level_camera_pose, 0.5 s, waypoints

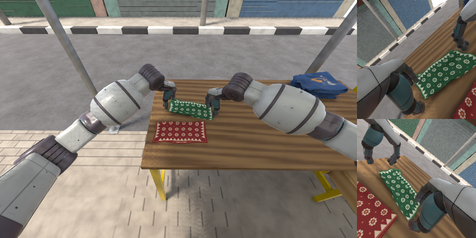R 181 532 549, 0 100 0, -20 0 98, 55, tips 22 21 153, 30 95 154, 6 97 154. L -54 533 613, -1 100 1, -32 0 -95, 60, tips 21 -17 153, 30 -97 155, 6 -98 155. Base. Head 0 48. Camera 1417, 0 74 67, 100 0 0
R545633387500600500480500598055t500500500i500500500m500500500 L486633403499600501468500405060t500500500i500500500m500500500 B500500500 E500500

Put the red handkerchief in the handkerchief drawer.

R542626373500600500451500587049t500504500i500495500m500495500 L482626397499600500444500417050t500493500i500506500m500506500 E499500
